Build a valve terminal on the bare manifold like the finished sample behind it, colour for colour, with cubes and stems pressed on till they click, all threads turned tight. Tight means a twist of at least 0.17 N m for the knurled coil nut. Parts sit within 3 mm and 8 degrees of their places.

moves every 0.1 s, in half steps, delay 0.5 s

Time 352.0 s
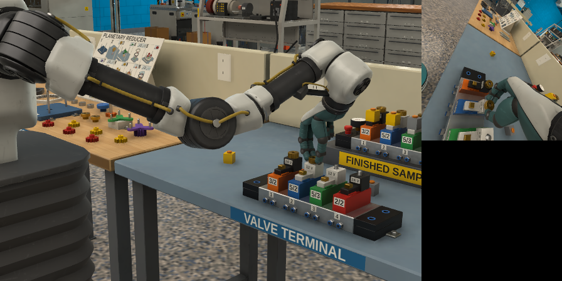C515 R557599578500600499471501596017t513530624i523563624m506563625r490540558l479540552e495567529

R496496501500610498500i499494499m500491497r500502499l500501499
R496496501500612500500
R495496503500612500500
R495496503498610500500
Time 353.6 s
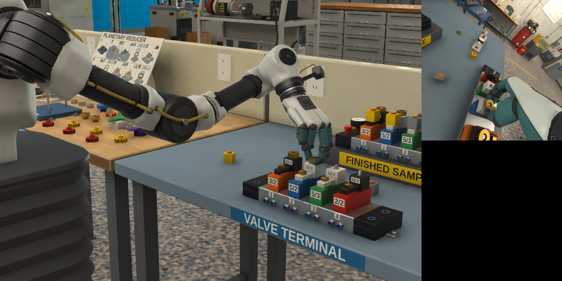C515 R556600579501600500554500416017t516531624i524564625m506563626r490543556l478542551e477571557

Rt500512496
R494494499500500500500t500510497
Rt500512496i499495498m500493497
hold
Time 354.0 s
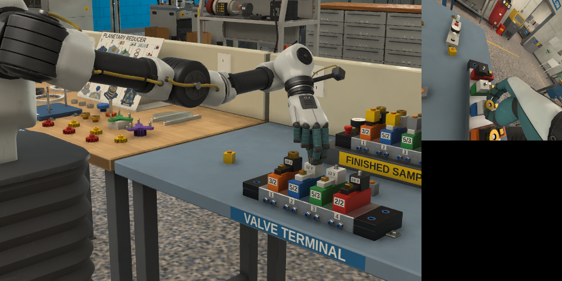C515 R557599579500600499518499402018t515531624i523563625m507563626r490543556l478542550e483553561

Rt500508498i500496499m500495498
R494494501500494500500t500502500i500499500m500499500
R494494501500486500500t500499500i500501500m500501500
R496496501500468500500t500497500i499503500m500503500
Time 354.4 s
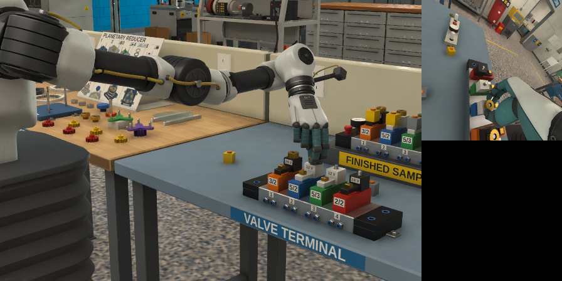C515 R557599579500600500517500401017t515531624i523563625m506563625r490543556l478542550e483552561

R496496499500454500500t500496500i499504500m500504500
R496496499500444500500
R496496499500432498500i500501500m500503500
R496498499500420498500r500497503l500499501
R495498497498422500500i501500500r500498506l501498505
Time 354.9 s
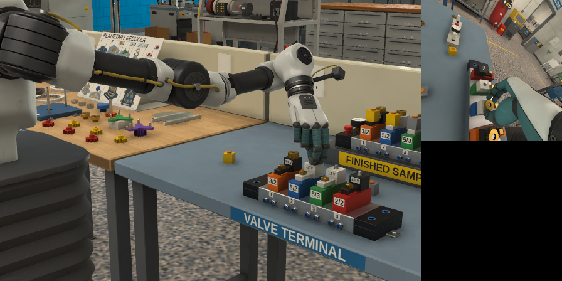C515 R556599579500600500521500402019t516530624i524565625m506564626r490543556l478542550e482555561

R496496499498434500500t500499500r500499505l501497505
R496496499500460500500r500500503l501499505
R498496501500484500500r500500502l500499504
R498496501r500500502l500500503
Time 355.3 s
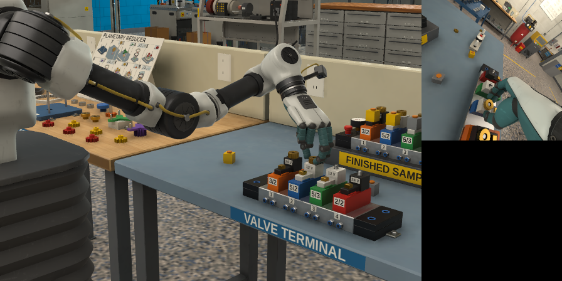C515 R556599579500600500557500418027t515526624i523568625m506568626r490543556l478542550e476571556

Rr500500502
Rr500500502l500500501
Rr500500502
Rr500500502
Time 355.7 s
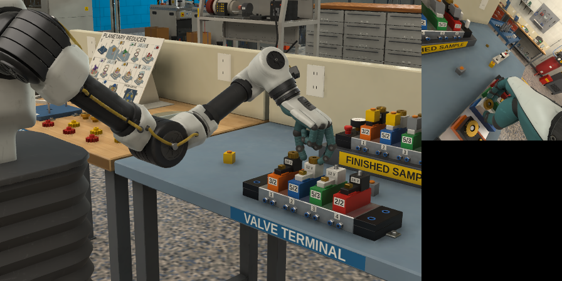C515 R556599578500600500587500451028t515525624i524568625m506569626r490541562l479539556e472582550

R498498500
hold
hold
R498496501
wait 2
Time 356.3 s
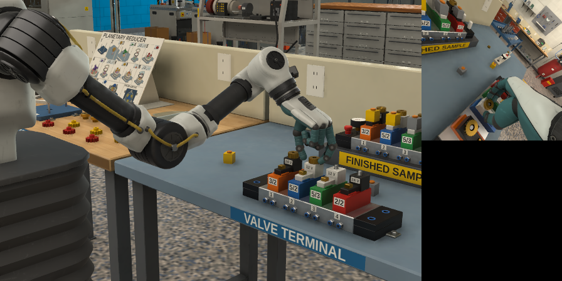C515 R556599578500600500588500452028t515525624i524568625m506569626r490540565l478539559e472582550

Rt500504500i500496500m500494499
hold
Rt500504500i500496500m500494500
Rt500504500i500501500m500501500
Rt500501500i499499500m500499499
Rt500507498i499495499m500495498r500500498l501500499
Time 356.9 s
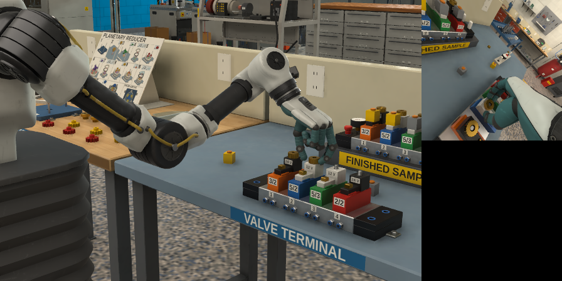C515 R556599579500600500588500452028t515525624i524568625m506569626r490540566l478539559e472582550

Rt501514496i499491498m500491497r500500497l501500497
Rt501515495i499490497m500490496r500500497
Rt502516495i499490497m499490496r500500497l501500497
Rr500500497
R496496501500510500500r500500497l500501498
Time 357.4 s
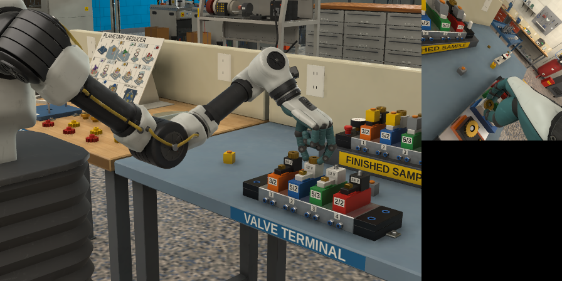C515 R556599578500600500588500452021t515530624i524566625m506565626r490540566l478539559e472582550

R498496501500534500500r500500497l500500498
R498496501500560500500
R498496501500580500500r500501497l500501498
R498496500500584498500
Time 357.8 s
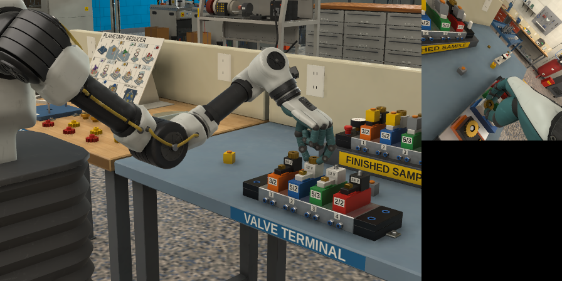C515 R556600578500600500588500452017t515532624i524564625m506564625r490540562l479539556e472582550

R498496500500570498500
R498496500500554500500r499501499l500501499
R498496500500546500500
R496494499500538500500
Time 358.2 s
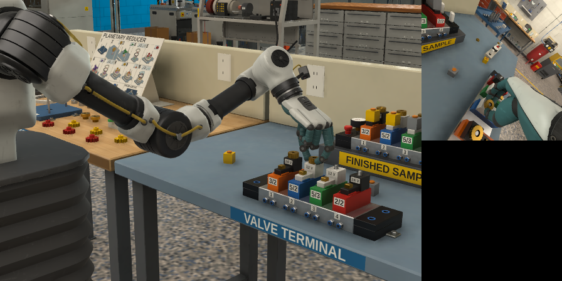C515 R556600579500600500575500434017t515532624i524563625m505564625r490540559l479539553e474577553

R496494499500522500500i498491497r500501499
hold
hold
hold
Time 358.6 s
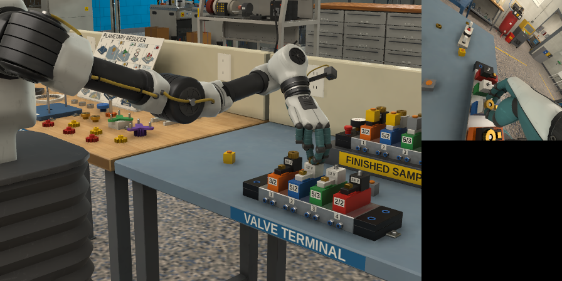C515 R557600579500600500534500406017t515532624i524563625m505564625r490541557l479541552e480561559

hold
hold
R494494499
hold
